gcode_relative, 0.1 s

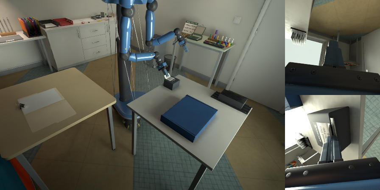R 430 -60 95, 68 -19 -70, -68 19 -71, 0. L 502 280 254, 64 0 -77, 0 100 0, 0. Base. Camera 834 -1369 856, -36 71 -60, 88 48 5

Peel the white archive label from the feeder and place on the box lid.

T1 G91 G1 X0.0 Y0.0 Z0.0 A0.0 B0.0 C0.0 S0.4
T2 G91 G1 X0.0 Y0.0 Z0.0 A0.0 B0.0 C0.0 S0.1
